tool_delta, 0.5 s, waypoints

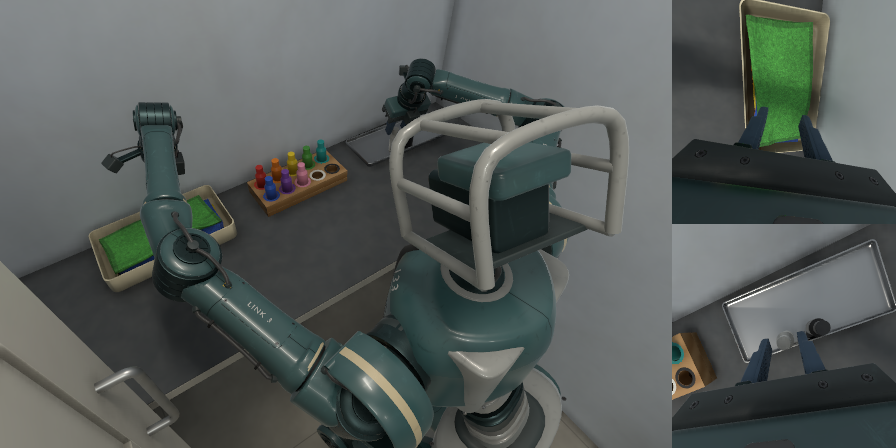R 157 692 975, -15 93 35, 92 0 39, 37. L -382 627 643, -27 96 6, -39 -16 91, 44. Base. Camera 781, -1 75 67, 100 2 0

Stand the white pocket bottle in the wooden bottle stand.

R497500507500500500500 L500500500
